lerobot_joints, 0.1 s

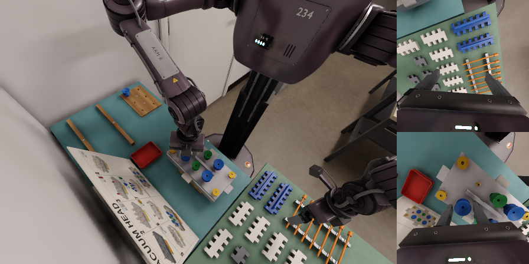R joints 85 28 -109 100 -70 -8 132, 427 -95 130, 0 -1 -100, -49 87 -1, 48. L joints 110 68 -130 114 -68 -2 -172, 401 330 182, 0 0 -100, -82 57 0, 110. Torso joints 864. Base. Camera 690 57 740, -51 -23 -83, -53 84 9
{"right_j1.pos": 84.9, "right_j2.pos": 28.2, "right_j3.pos": -108.5, "right_j4.pos": 100.4, "right_j5.pos": -70.4, "right_j6.pos": -8.5, "right_j7.pos": 132.0, "right_grip.pos": 43, "left_j1.pos": 110.2, "left_j2.pos": 68.3, "left_j3.pos": -129.9, "left_j4.pos": 113.9, "left_j5.pos": -67.6, "left_j6.pos": -1.6, "left_j7.pos": -172.2, "left_grip.pos": 100, "t1.pos": 863.8, "forward.pos": 0.0, "left.pos": 0.0, "turn_left.pos": 0.0}

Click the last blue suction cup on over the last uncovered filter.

{"right_j1.pos": 86.9, "right_j2.pos": 31.4, "right_j3.pos": -106.9, "right_j4.pos": 104.0, "right_j5.pos": -72.5, "right_j6.pos": -7.0, "right_j7.pos": 132.9, "right_grip.pos": 48, "left_j1.pos": 110.2, "left_j2.pos": 68.3, "left_j3.pos": -129.9, "left_j4.pos": 114.0, "left_j5.pos": -67.6, "left_j6.pos": -1.7, "left_j7.pos": -172.1, "left_grip.pos": 100, "t1.pos": 863.9, "forward.pos": 0.0, "left.pos": 0.0, "turn_left.pos": 0.0}
